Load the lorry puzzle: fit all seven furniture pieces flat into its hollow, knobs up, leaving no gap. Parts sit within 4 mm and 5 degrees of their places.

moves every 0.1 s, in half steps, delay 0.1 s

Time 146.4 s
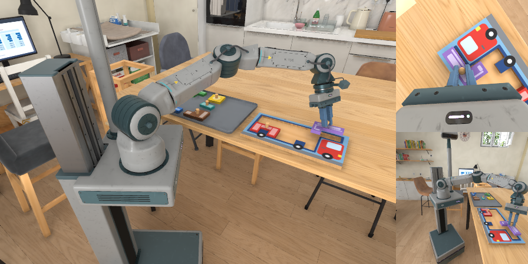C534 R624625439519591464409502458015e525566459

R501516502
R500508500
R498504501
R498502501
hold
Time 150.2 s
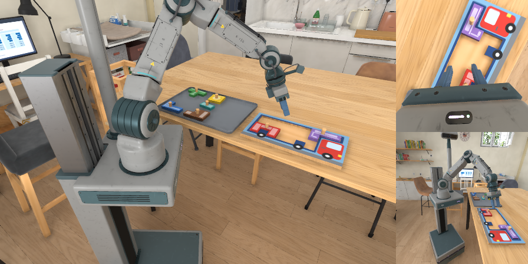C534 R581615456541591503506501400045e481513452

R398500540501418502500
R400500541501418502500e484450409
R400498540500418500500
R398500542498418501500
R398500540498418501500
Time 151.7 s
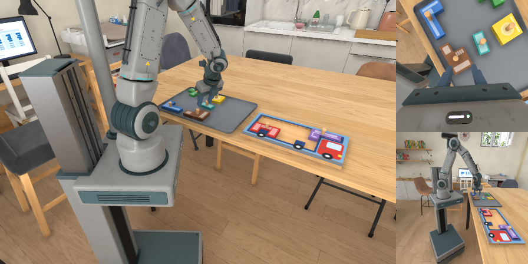C534 R502622485477592531579500561045e474500430

R486514504501488502500
R496510500
hold
R500502500
hold
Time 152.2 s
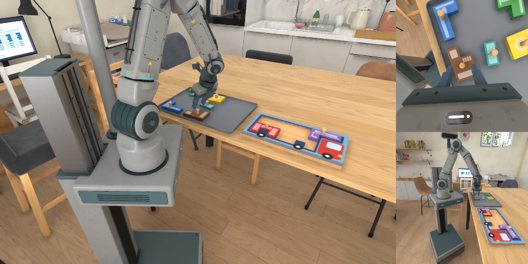C534 R499624486474592529574500567045e476501432

hold
hold
R498506501
R497512503
R496522506
R494526507499500498495
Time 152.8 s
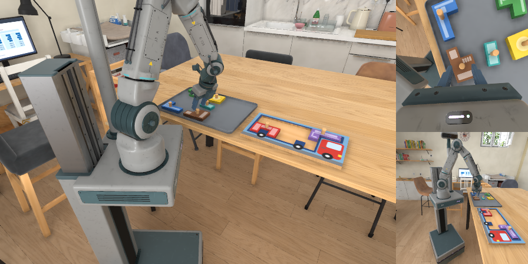C534 R499627487474592529574500567045e477502434

R494528507
R493526505500500500490
R497520503
R499512503
hold
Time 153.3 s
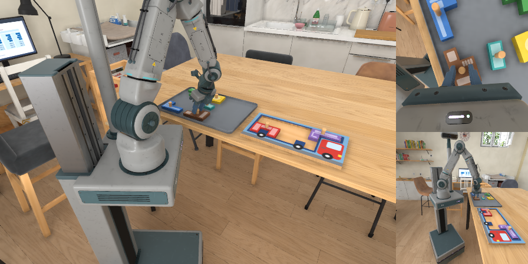C534 R498633488474592528574500567030e480504437

hold
R500498500500500500478
hold
hold
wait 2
R501492497
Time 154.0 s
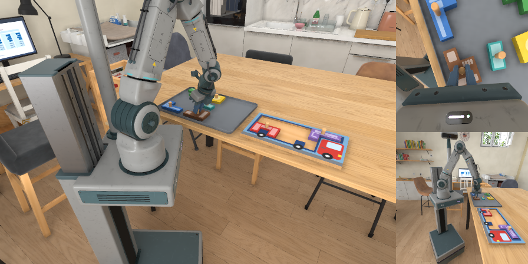C534 R498633488474592528574500567015e480504438

R501480497
R499464498
R498454501
R500458500
R499468498
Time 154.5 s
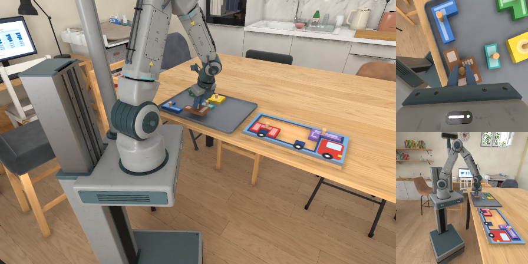C534 R498624488474592529574500567015e475500432

R500482500
hold
hold
hold
R504496498500504500500
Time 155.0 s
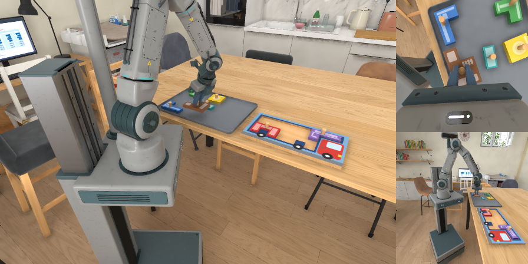C534 R498622488474592528574500567015e474500431

R509490496500512500500
R526484494500528500500
R541480489500544500500
R555478486500562500500e480490478
R567478483500574500500
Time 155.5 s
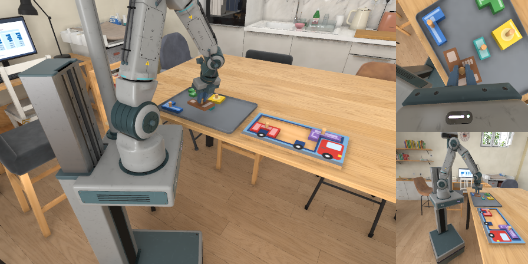C534 R506618486484592535592500540015e471498426

R570482482500580500500
R574488480500582500500
R572494481500582500500
R572498481500582500500
R572500481500582500500
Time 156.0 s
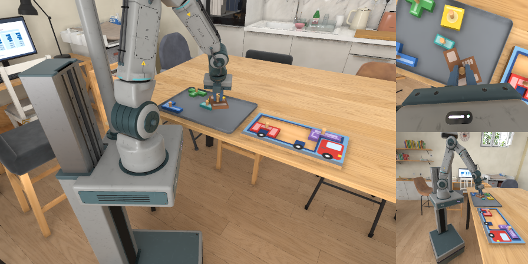C534 R525615481512592537594501467015e469497424

R572500481500582500500e486510540
R572500481500582500500e481516558
R570502482500582500500e477524575
R571502479500582500500
R571500479500582500500
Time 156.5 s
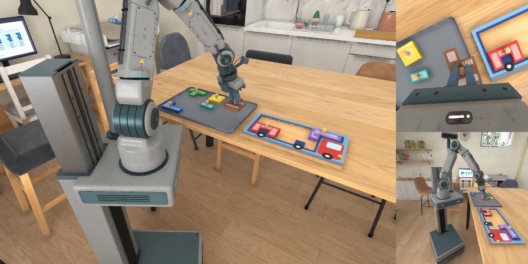C534 R545615476534592519547501411015e464502440

R571500479500582500500
R571502479499582498500
R571504479499582498500
R571508479500582500500e517602610
R571514477500582500500
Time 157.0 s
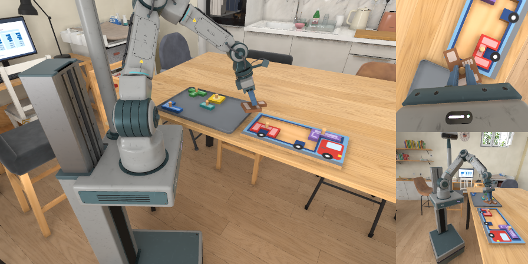C534 R563616471538592490473501404015e463522469

R567520479500578500500
R560524482500568500500
R548526485500556500500
R530528490499536498500
R515528494499518498500
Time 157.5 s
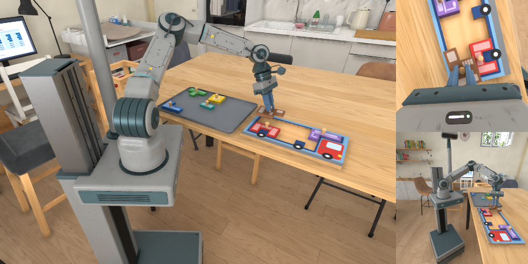C534 R578622467527592471426500433015e477544482

R503524497502506499500
R501520497
R500514500
R498510501500500500500
hold
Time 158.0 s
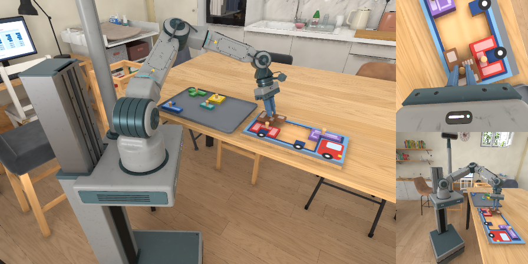C534 R578627467526592471424501435015e478547482

R500500500
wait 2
R500500500
R501502497498500501500
R501504497
R501506497
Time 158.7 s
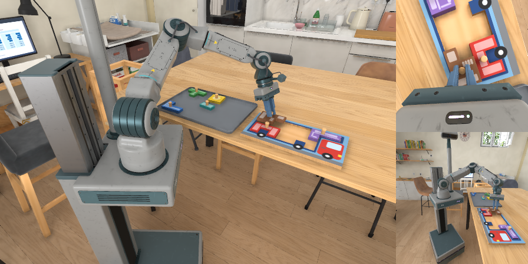C534 R578628467526592470424500435015e479548483

R499508498
R499510498
R500512500
R500512500
R500510500e499514507
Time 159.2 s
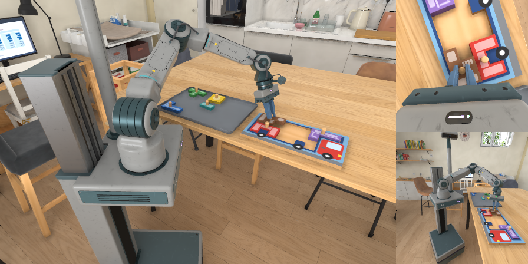C534 R578630466526592470424500435015e479549483

R499508498e498512505
R498508501e499506503
hold
hold
hold
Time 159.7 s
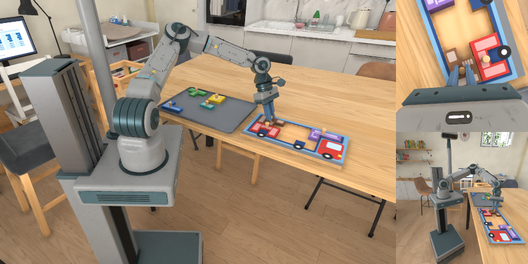C534 R578632466526592470424500435015e479550484

R500502500500500500518
hold
hold
hold
R499496498
R499488498
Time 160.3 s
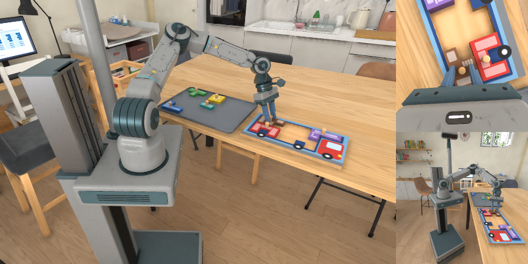C534 R578632466526592470424500435033e479551484

R498478501500498500500
R494468502500494500500
R481460506500484500500
R462454512500468500500
R438452523500450500512
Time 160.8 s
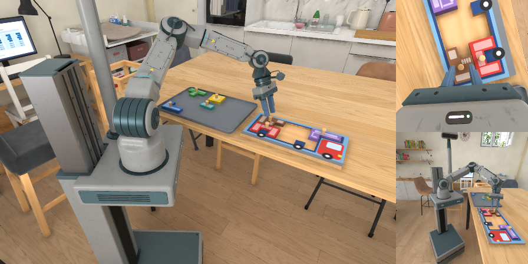C534 R574623468529592474433500426033e473542481

R417454530499434498500
R406464535499424498500
R401474537500420500500e424398417
R401484537500418500500
R401494537500418500500
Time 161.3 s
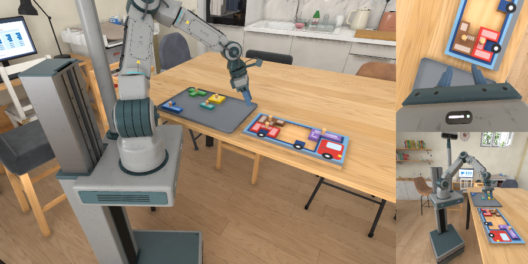C534 R550615477540592499495501400045e453515462

R401498537500418500500
R401498537500420500500
R399498538500420500500
R398498536500420500500
R400498535500418500500
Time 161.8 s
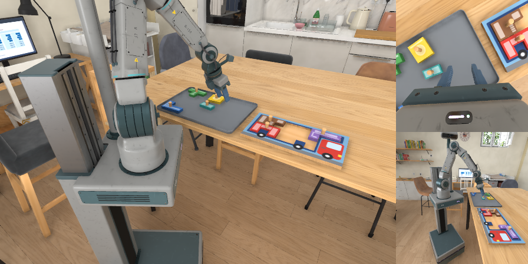C534 R523615486531591526564500424045e455498434

R401498537500418500500
R400500535501418502500
R398504536501418502500
R398508536501420502500e508500499
R396512537501420502500
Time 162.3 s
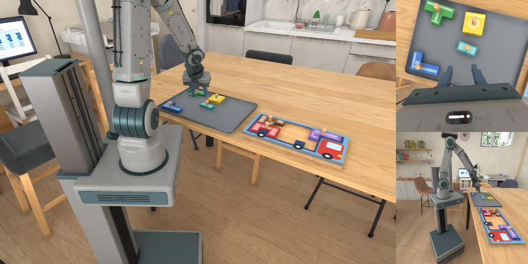C534 R496616495505591540599500488045e461495424

R396516537501418502500
R402520534501418502500
R409522531501426502500
R420522527500436500500
R442520517500454500500
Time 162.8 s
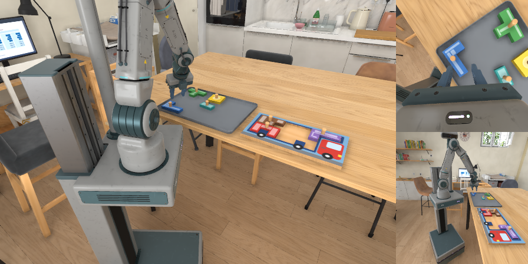C534 R471621504478591534584500554045e462498432

R467516509501474502500
R486514504499490503500
R496510502
R500506500500500500500
hold
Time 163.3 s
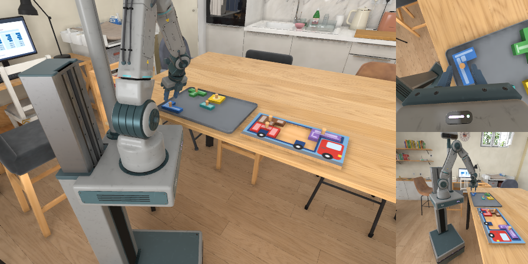C534 R466624505473591531577501564045e464500437

hold
hold
R499506503
R497512503
R496522506499500498500e498510522
R494528507499500498495
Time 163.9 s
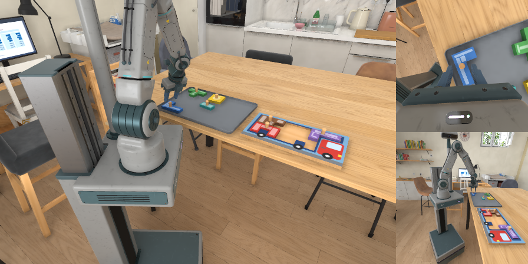C534 R466626506474591531577500564045e464501439

R494530507
R496526506500500500485
R497518503
R498510501
R500504500
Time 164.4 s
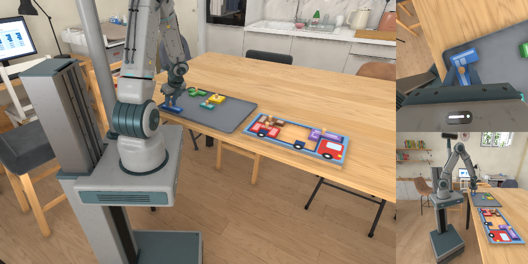C534 R465633507474592530577500564030e466504444

hold
R500500500
R500500500500500500478
hold
hold
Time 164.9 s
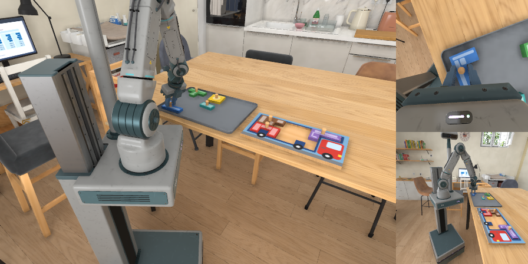C534 R465633507474592531577500564015e466504445

hold
R499498498
R499492498
R500482500
R500464500
R502454499
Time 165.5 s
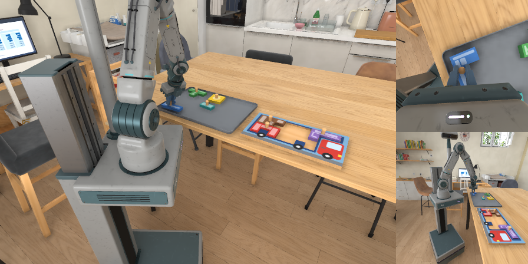C534 R465629507474592531577500564015e464503442

R499456498
R499468498
R500484500
hold
hold
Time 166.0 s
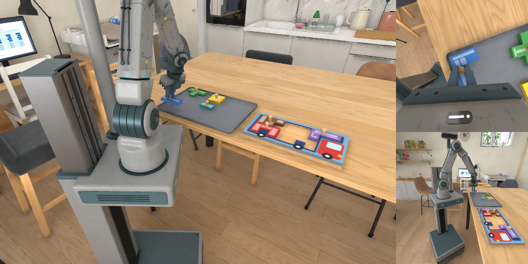C534 R465622507474592531577500564015e462500436

hold
R505494496500504500500
R516488491500510500500
R539482479500524500500
R563480465500540500500
R587476453500558500500
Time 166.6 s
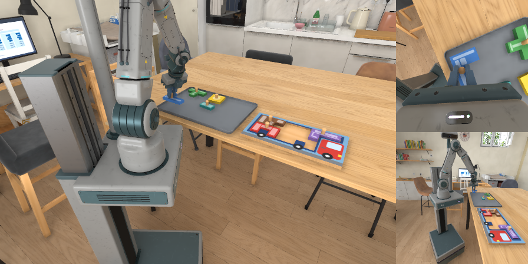C534 R470619504478592533584500554015e462498430

R604476444500568500500
R611482439500572500500
R613488438500574500500
R613494438498576501500
R613498438498576501500e501498493
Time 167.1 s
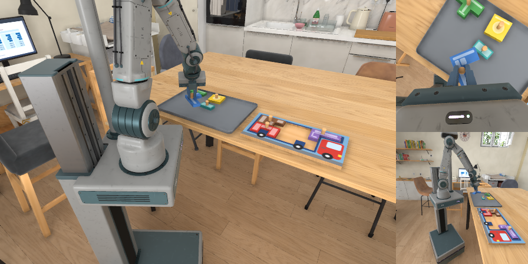C534 R498615489502591540600501493015e462495419

R615500437500574500500e502502506
R615502437500574500500
R615502437499576498500
R615502437499576498500
R613502438500574500500
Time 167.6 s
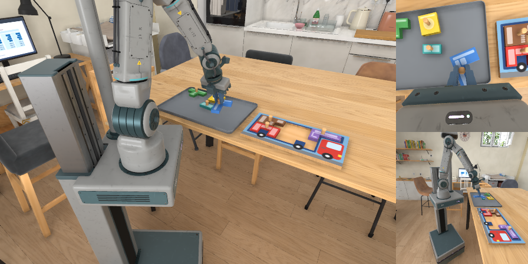C534 R529615473527592530572502431015e464496423

R615502437500574500500
R615500437499574498500
R613500438497576499500e520548604
R613500438497576499500e530562613
R615502437499574498500e544574612
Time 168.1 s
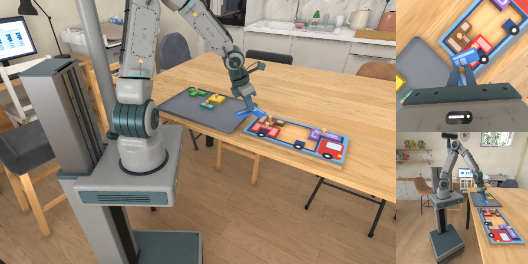C534 R559615456539592506512502401015e469506446

R614504435499574498500
R611508434500574500500
R609514435500574500500
R606520437501572497500
R594524446501562497500
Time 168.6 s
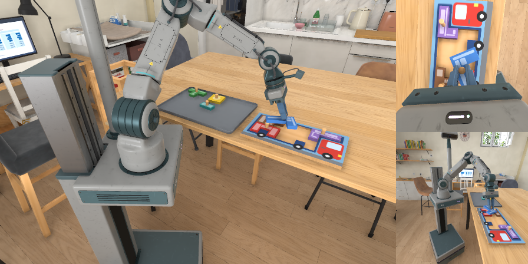C534 R588617440534592479446501416015e491532468

R575526456499550498500
R547526472499532498500
R522526486499516498500e529540503
R507524495502506499500e513526505
R501520497e508514503
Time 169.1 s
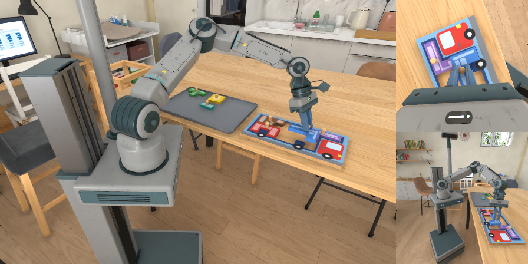C534 R603624432527591469422502438015e504547469

R500516500500500500500e503506501
R500510500
hold
hold
hold
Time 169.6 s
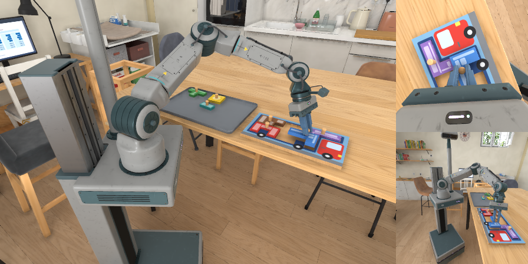C534 R603627431527591469421502438015e505548469

R500500500
R499504498
R499506498499500498500
R499508498
R500510500
R500510500
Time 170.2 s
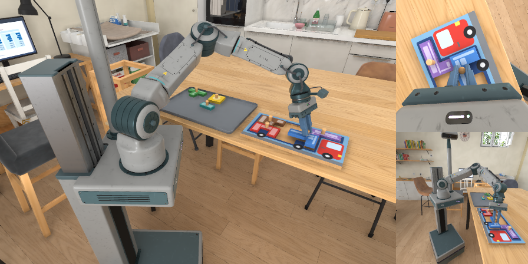C534 R603628431527591469421502438015e505549470

R500510500
R500510500
R500510500
R500510500
R500510500
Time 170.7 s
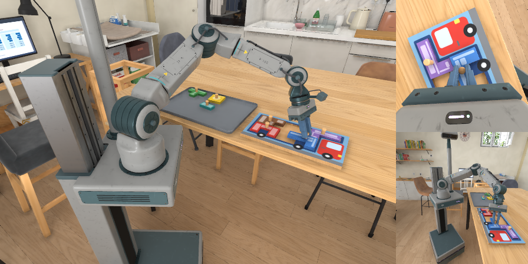C534 R603631431527591469421502438015e506550470

R500508500
hold
hold
R500500500
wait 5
R499500498500500500518
hold
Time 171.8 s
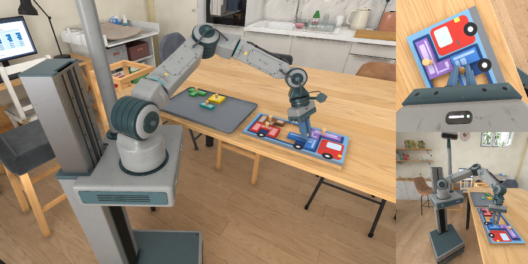C534 R603632431527591469421502438015e506550470

hold
hold
R500496500
R500490500
R499478503500498500500
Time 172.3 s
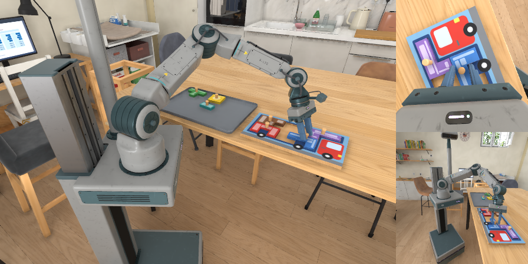C534 R603631431527591469421502438033e505550470

R493468505500496500500
R482460518500488500500
R466454538500478500500
R447452559500464500512
R431456579500452500500
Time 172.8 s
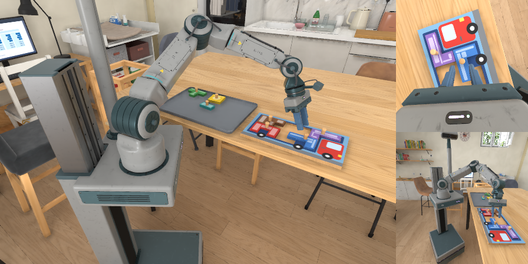C534 R596621439532591474433503426035e495539470

R418464590498446501500e402428498
R415474594498444501500e405434490
R414484596500444500500
R414494596500444500500
R416498595500442500500
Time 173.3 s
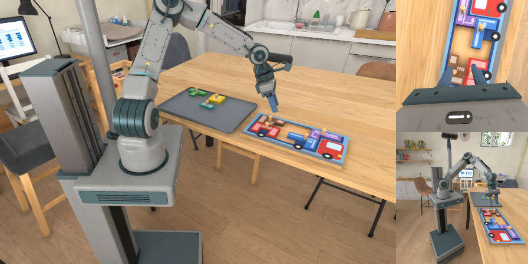C534 R574614464542591493478502403045e471520465

R415500598498442501500
R416500595500442500500
R414500594500442500500
R414498594500444500500
R414500596500444500500e478478472
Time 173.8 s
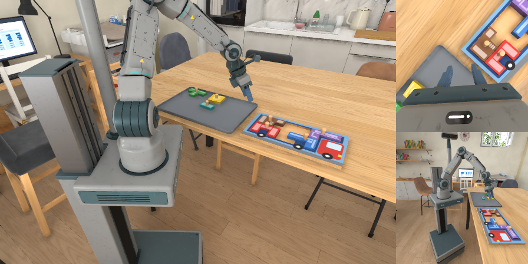C534 R551615489540591514531501405045e461510454

R415500598500442500500
R414498596502442499500
R414498594502442499500
R414502594500442500500
R414508596500444500500
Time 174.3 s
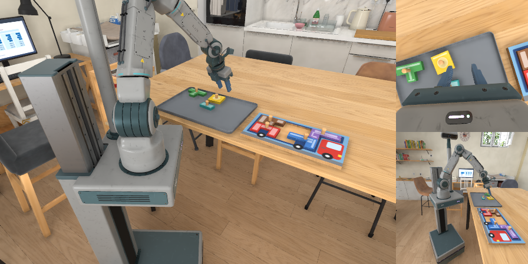C534 R527615514528590532575500434045e459506450

R414512596502444499500
R413516593502442499500e517514519
R415518592500442500500e516522528
R421520587501448502500e518526532
R434520575503456501500
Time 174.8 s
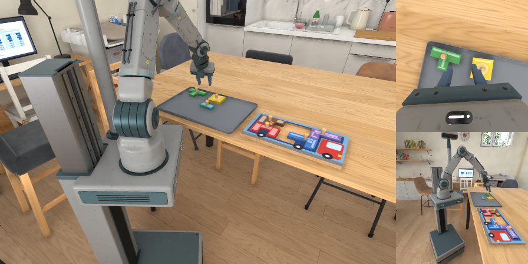C534 R505619539509590542598500479045e463511456

R452520552503468501500
R473518529500482500500
R489514511500492500500
R495510504
R500506500
